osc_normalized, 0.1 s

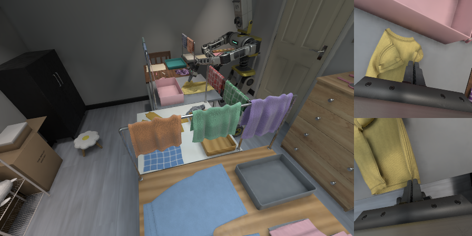R 353 14 836, 35 -20 -92, 2 -98 22, 2. L 592 33 881, 40 -8 -91, 10 -99 13, 3. Base. Camera 975 1458 1583, -12 -76 -64, -98 20 -6

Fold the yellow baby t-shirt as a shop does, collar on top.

[0.000, 0.022, -0.009, -0.030, -0.008, -0.002, 0.94, -0.001, 0.046, -0.020, -0.018, -0.001, 0.062, 0.94, 0.000, 0.000, 0.000]
